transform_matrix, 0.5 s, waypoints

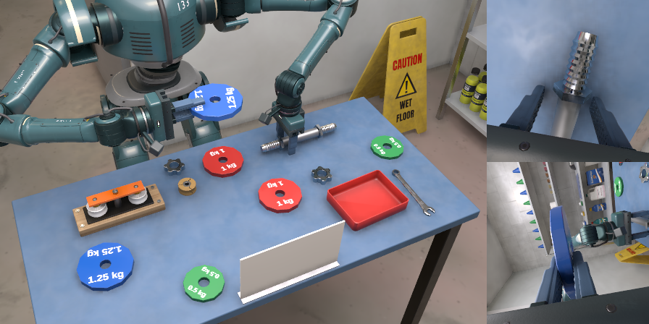R 421 -13 282, 0 100 0, 1 0 -100, 14. L 355 264 12, 0 0 -100, -100 -1 0, 60. Base. Camera 1372 -327 1056, -66 30 -69, 41 91 0
right matrix: 1.000 0.012 -0.004 0.421 0.004 -0.001 1.000 -0.013 0.012 -1.000 -0.002 0.282; gripper: 0.014
left matrix: 0.009 -1.000 -0.003 0.355 -1.000 -0.009 0.001 0.264 -0.001 0.003 -1.000 0.012; gripper: 0.060
base: 0.000 0.000 0.000

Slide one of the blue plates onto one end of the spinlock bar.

right matrix: 1.000 0.013 -0.004 0.420 0.004 0.020 1.000 -0.012 0.013 -1.000 0.020 0.286; gripper: 0.000
left matrix: 0.009 -1.000 -0.002 0.354 -1.000 -0.009 0.001 0.264 -0.001 0.002 -1.000 0.013; gripper: 0.008
